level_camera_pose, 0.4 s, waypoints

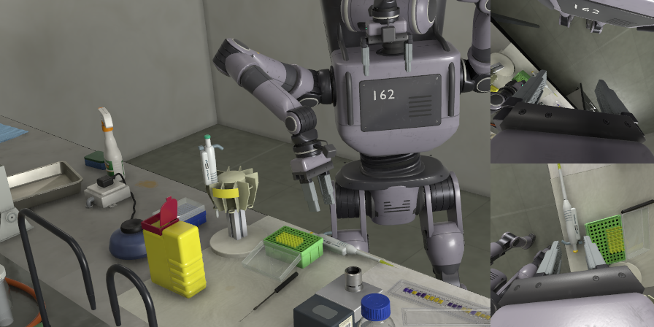R 106 799 1605, 16 96 -24, -73 -5 -68, 44. L 307 537 1806, 0 100 0, 100 0 -2, 94. Camera 912, -4 39 92, 99 10 0
R526700651516596476427495432044 L577634701500600500600500498094

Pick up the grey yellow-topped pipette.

R526702651516596476427495432041
